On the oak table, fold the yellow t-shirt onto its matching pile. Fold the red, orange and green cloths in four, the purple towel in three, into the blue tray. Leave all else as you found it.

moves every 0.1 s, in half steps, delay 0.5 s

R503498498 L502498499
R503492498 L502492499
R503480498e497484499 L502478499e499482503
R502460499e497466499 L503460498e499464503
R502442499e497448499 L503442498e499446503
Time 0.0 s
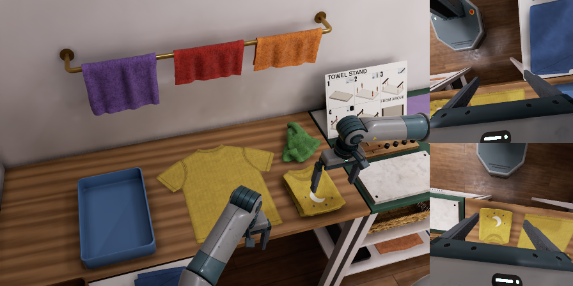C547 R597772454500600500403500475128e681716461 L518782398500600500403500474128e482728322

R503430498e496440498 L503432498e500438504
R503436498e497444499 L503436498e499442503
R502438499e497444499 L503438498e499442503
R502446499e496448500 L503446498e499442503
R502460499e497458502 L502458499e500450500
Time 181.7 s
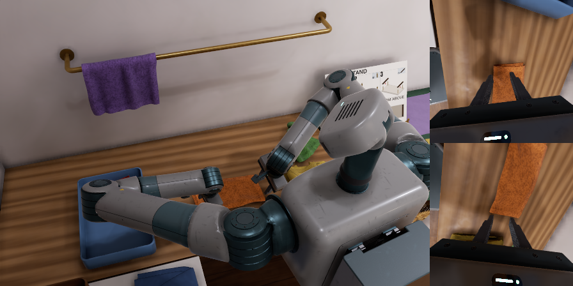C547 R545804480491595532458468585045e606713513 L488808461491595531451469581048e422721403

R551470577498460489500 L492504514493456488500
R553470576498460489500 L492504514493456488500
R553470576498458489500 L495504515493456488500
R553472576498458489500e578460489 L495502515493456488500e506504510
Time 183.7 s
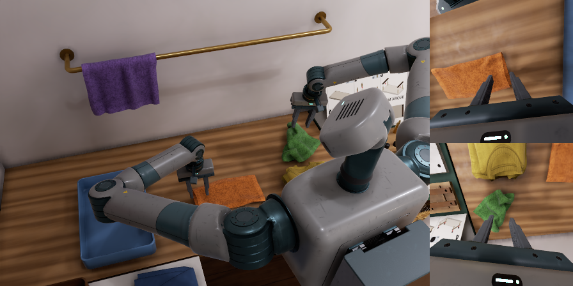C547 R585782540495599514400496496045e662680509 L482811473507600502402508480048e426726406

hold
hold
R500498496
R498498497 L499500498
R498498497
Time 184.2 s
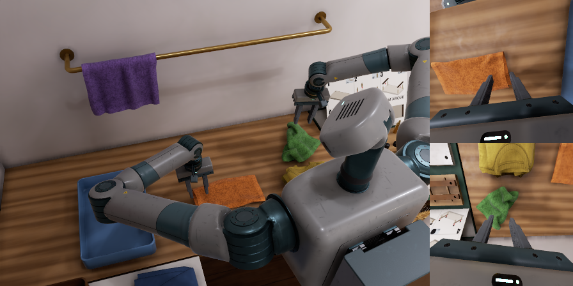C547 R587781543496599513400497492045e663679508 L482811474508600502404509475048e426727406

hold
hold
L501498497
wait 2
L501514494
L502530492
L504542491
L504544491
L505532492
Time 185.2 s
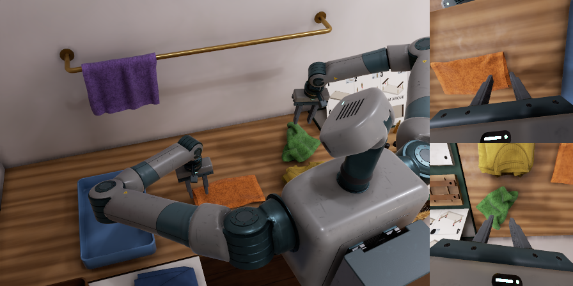C547 R586781542496599513400497492045e663679509 L482811474508600502404509475048e426727406

R501498497
hold
hold
hold
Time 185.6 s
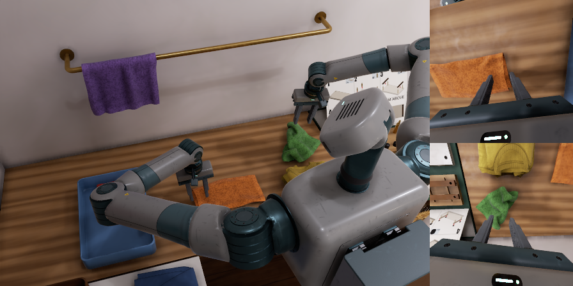C547 R586781542496599513400497492045e663679509 L482816473508600502404509475048e426729406

L499504498
L499510498
L499514498
L501516497
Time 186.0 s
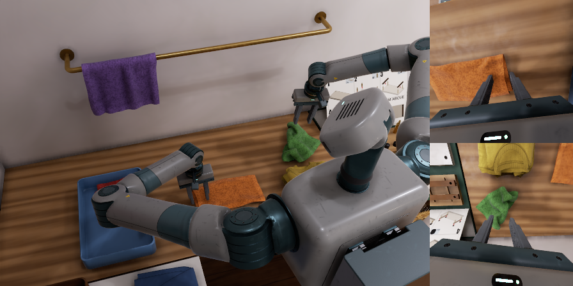C547 R586781542496599513400497492045e663679509 L483819473508600502404509475048e427731405

L501516497
L501514497
L501510497
hold
hold
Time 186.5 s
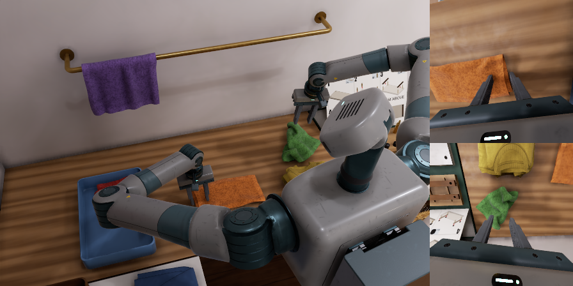C547 R586781542496599513400497492045e663679509 L483821473508600502404509475048e427732405

hold
L503502498501500497497
L509502499
L513502501501500494497
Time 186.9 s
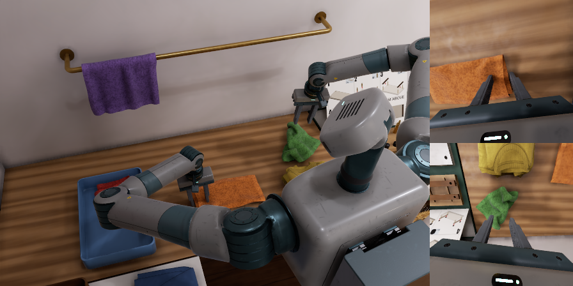C547 R586781542496599514400497492045e663679509 L483823472509600502404509475048e428733405

L515502502502500492500
L515502502502500492497
L515502502502500492500
L513502501501500494497
hold
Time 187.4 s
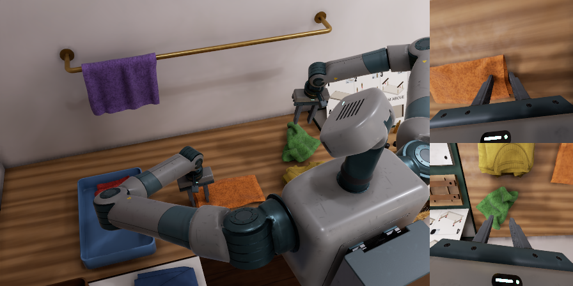C547 R586781542496599513400497492045e663679509 L483823473510599503404510475042e428734405

L509502499501500497497
hold
L504502500502500499497
hold
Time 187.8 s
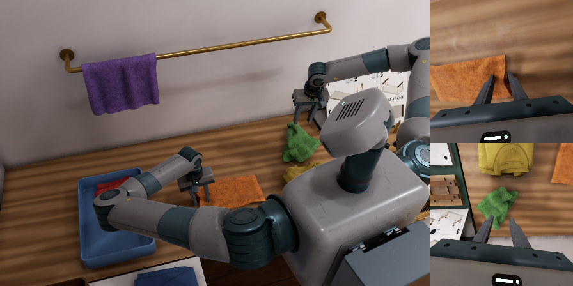C547 R586781542496599514400497492045e663679509 L485823473514599503404514475037e428734404

L502502499502500499497
hold
L501502497500500500494
L503502498
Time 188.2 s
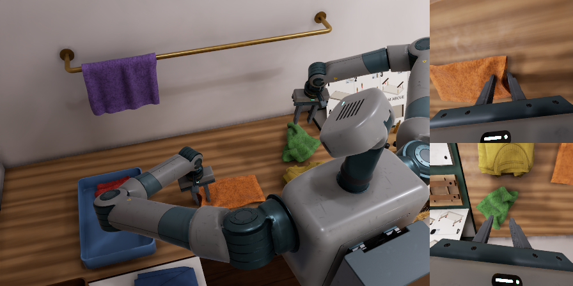C547 R586781542496599513400497492045e663679509 L486823473515599504405515474031e428734404

L503500498500500500494
L506500498
L503500498500500500494
hold
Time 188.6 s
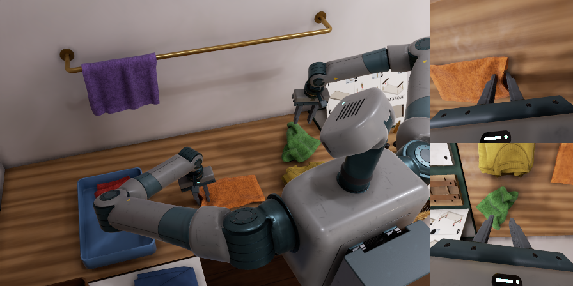C547 R586781542496599514400497492045e663679509 L486823474515599504405516475023e428735404

L501502497500502500496
hold
L501502497498500501497
hold
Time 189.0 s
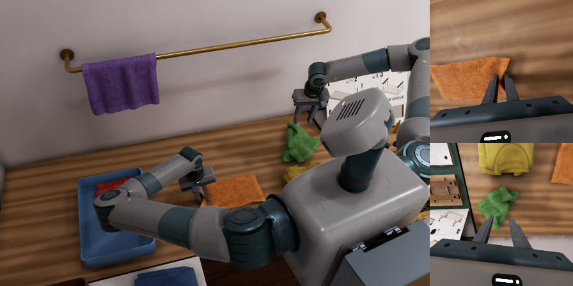C547 R586781542496599513400497492045e663679509 L487823474515599504405516475013e428735404

hold
L501498497
L503476498499500503497e499482513
L509448499499500506500
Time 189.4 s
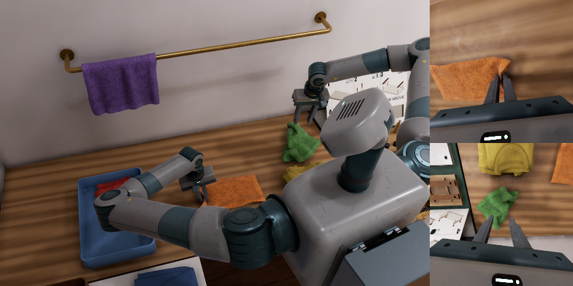C547 R586781542496599513400497492045e663679509 L487823474515599504404516475009e428735404

L513424501498500508500
L517412501498500508500
L518408503498500508500
L519410504498500508500
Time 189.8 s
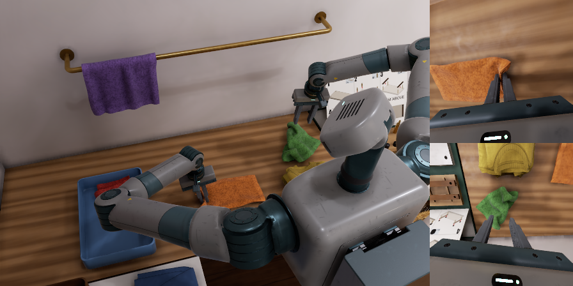C547 R586781542496599513400497492045e663679509 L487822474515599504404515475008e428735405

L519410504497500507500
L521410503497500507500
L520410502497500507500e507450538
L520410502497500507500
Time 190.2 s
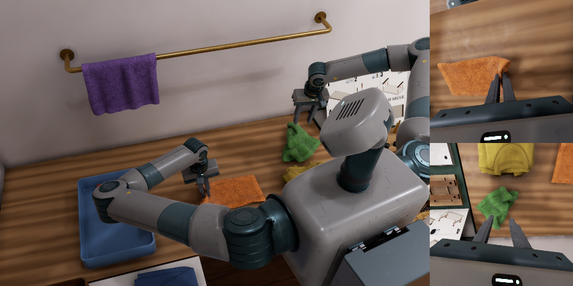C547 R586781542496599513400497492045e663679509 L489811474511599503404511475008e428729408

L517410501497500507500
L514408500497500507500
L509408499499500506500
L503408498499500506500
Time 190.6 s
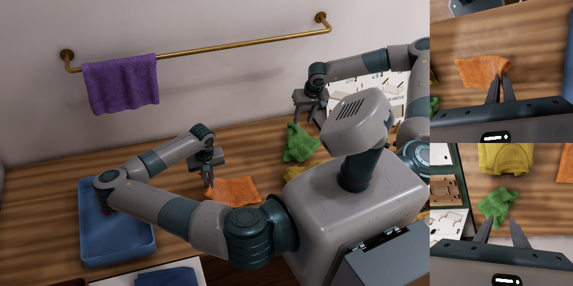C547 R586781542496599513400497492045e663679509 L492799475508600502404508475008e428723413

L502408496
L500408496498500504500
L500406496498500504500
L498408494
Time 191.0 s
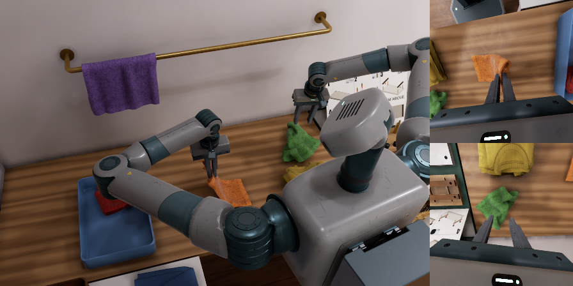C547 R586781542496599513400497492045e663679509 L495783476504600501403504474008e429715418

L486410490499500503500e496440500
L473416484
L464418480
L460424478
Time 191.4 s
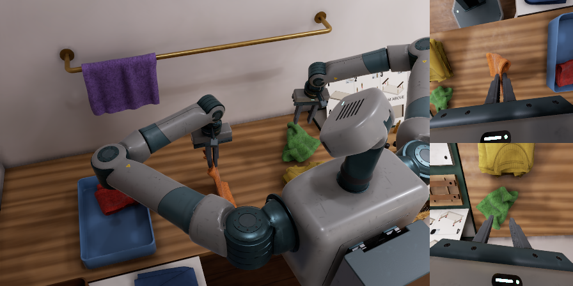C547 R586781542496599513400497492045e663679509 L495770476502600501403502475008e429707420

L470444483
L482468490
hold
hold
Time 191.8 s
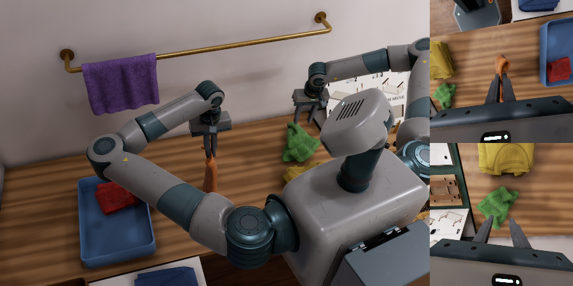C547 R586781542496599513400497492045e663680508 L494756475500600500403500475008e428698421

hold
hold
hold
hold
